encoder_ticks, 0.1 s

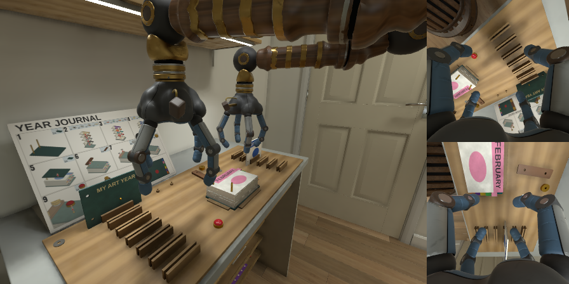R joints 7 10 -26 80 5 -88 64, 590 -103 950, 0 1 -100, 70 -71 -1, 102, tips 0 -64 179, 56 0 179, 0 57 179, -54 0 179. L joints -13 1 14 94 -1 -95 -82, 551 250 988, 0 0 -100, -15 99 0, 144, tips 0 83 179, 81 0 179, 0 -81 179, -82 0 179. Torso joints 742. Base. Camera 249 504 1168, 59 -75 -30, -79 -61 -1
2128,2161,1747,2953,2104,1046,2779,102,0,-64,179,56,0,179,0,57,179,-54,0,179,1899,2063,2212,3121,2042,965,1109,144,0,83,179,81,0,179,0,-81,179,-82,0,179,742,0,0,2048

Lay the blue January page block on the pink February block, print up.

2155,2167,1765,2952,2098,1040,2737,79,0,-52,179,43,0,179,0,44,179,-42,0,179,1899,2063,2211,3121,2042,965,1110,174,0,98,179,98,0,179,0,-98,179,-99,0,179,742,0,0,2048
